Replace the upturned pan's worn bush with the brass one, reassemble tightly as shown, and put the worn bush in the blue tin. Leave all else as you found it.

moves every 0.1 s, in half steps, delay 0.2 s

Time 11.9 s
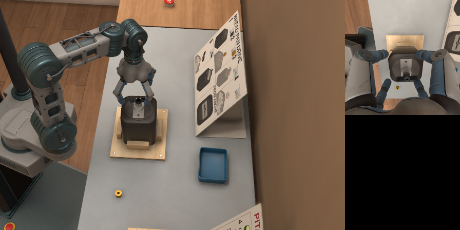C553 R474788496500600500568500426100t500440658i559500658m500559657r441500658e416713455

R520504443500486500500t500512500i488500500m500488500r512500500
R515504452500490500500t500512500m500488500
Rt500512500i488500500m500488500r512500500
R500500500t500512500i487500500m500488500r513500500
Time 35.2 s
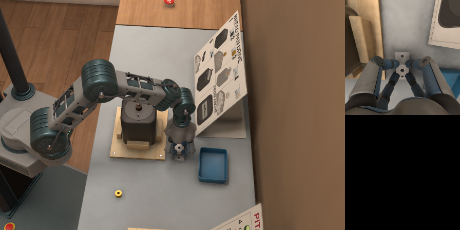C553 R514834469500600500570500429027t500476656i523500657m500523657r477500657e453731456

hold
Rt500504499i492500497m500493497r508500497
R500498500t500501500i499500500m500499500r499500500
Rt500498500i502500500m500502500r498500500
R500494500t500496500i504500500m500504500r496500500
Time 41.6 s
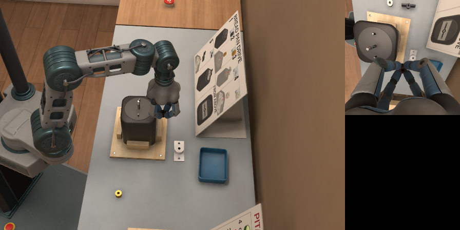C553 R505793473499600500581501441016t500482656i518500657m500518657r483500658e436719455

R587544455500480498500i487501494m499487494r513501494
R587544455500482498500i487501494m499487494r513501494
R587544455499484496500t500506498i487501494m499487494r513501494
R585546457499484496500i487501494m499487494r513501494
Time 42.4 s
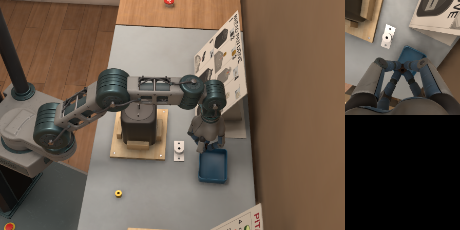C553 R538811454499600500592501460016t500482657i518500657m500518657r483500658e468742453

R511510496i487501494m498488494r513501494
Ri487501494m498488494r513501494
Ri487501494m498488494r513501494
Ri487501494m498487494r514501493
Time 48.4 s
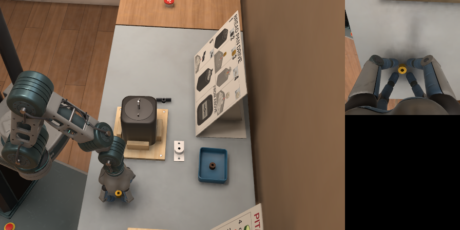C553 R461835424500600500570500428032t500474657i526500658m500526658r474500658e413716431

Rt500506500i495500500m500495500r505500500
Rt500506500i495500500m500495500r505500500
Rt500505500i495500500m500495500r505500500
Rt500506500i495500500m500495500r505500500
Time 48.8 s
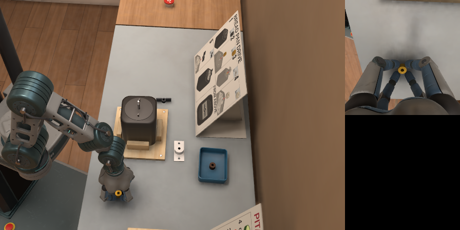C553 R461835424500600500570500428020t500481658i520500658m500520658r480500658e413716431

Rt500501500i495500500m500499500r501500500
Rt500504498i496500497m500495497r505500497
Rt500506496i491500495m500490495r510500495
R500500500t500508496i490500494m500488494r512500494
R500492500t500506497i492500496m500491496r509500496
R500482502
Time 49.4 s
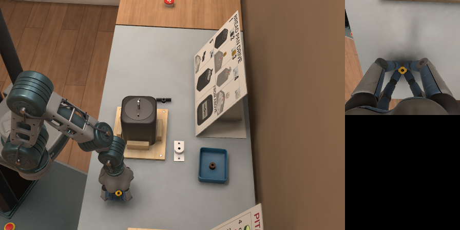C553 R461835424500600500570500428017t500482657i518500657m500518657r482500658e413716431

R502462510
R504444520
R509428537
R512420551t500507497i490500495m500489495r511500495
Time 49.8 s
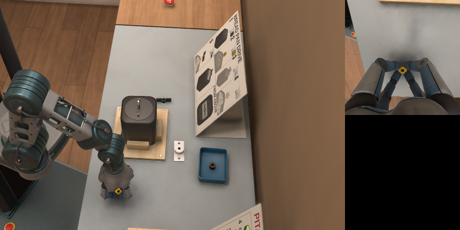C553 R462827426500600500570499428017t500483657i518500657m500518657r482500657e408714433

R516418560i489500494m500488494r512500494
R515422564t500508496i488500494
R518426570
R519432576i489500495m500488494
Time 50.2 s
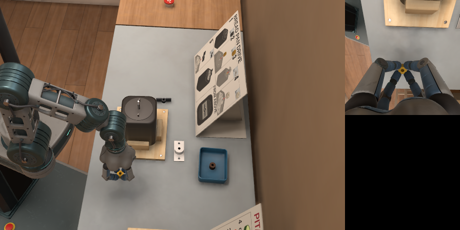C553 R465810437501600500570499428016t500483657i517500657m500518657r482500657e399713437

R520438582r512500494
R521444586e518500511
R521448588
R519454590
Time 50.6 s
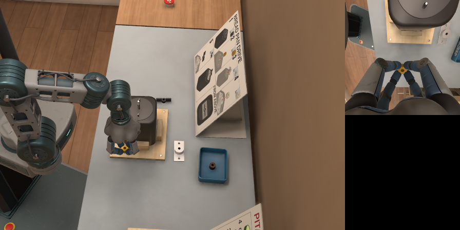C553 R469796454501600499570499428016t500483657i518500657m500518657r482500657e400713440

R522460593
R524464593
R521468588
R517474578
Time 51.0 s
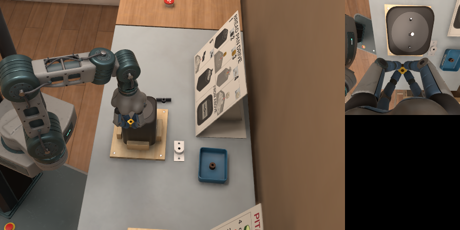C553 R473788471500600499570500428016t500483657i518500657m500518657r482500657e408713446

R514486560
R510498539
R506504519
R501506506
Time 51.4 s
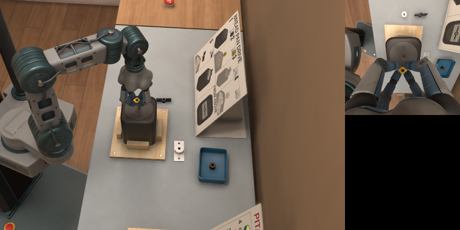C553 R477784486500600500569500428016t500483657i518500657m500518657r482500657e414713452

hold
R500502498
hold
hold
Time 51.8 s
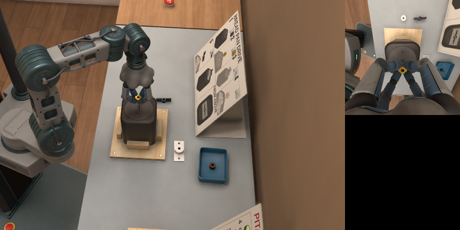C553 R477785488500600500570500428016t500483657i518500657m500518657r482500657e415713452

hold
R500500500
R500502502
R500506502
R500510500
R500510498
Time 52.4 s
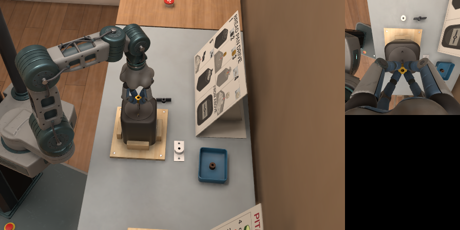C553 R477786488500600500570500428016t500483657i518500657m500518657r482500657e415713452

R500510498
R500512500
R498512500
R498510500
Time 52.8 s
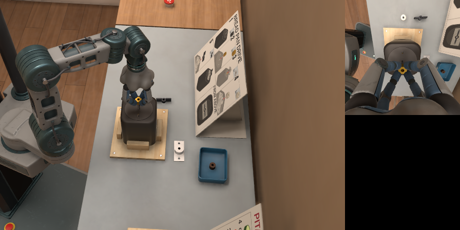C553 R477788488500600500570500428016t500483657i518500657m500518657r482500657e415713452

R500510500
R500512500
R500512500
R500510500
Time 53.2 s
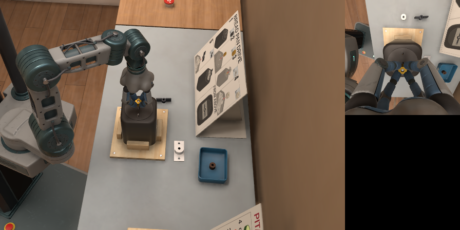C553 R477791488500600500570500428016t500483657i518500657m500518657r482500657e415713452

R500510500
R500512500
R500512500
R500510500
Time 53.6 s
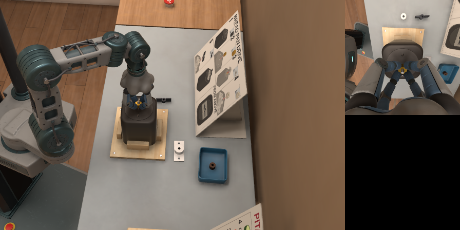C553 R477793488500600500570500428016t500483657i518500657m500518657r482500657e416713452

R500510500
R500512500
R500512500
hold
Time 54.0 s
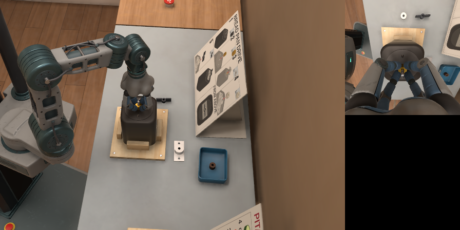C553 R477796488500600500570500428016t500483657i518500657m500518657r482500657e416714453

hold
hold
Rt500504498i493500497m500492496r507500496
R500498500t500501500i499500500m500499500r501500500
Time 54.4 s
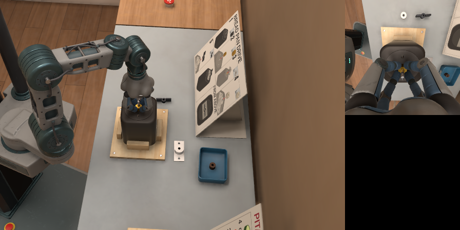C553 R477796488500600500570500428016t500483657i518500657m500518657r482500657e416714453

Rt500498500i502500500m500502500r498500500
R500494500t500496500i504500500m500504500r496500500
R500480500t500492499i508500499m500508499r492500499
R500464500t500486500i514500500m500514500r486500500
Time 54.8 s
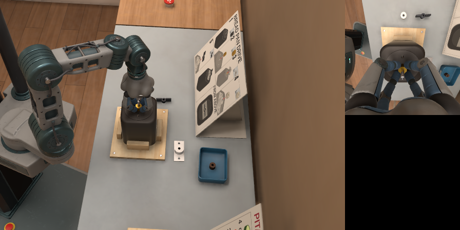C553 R477796488500600500570500428021t500480657i520500657m500520658r480500658e416714453

R500456500i512500500m500511500r489500500
R502456498
R513466493t500498500i503500500
R528480484
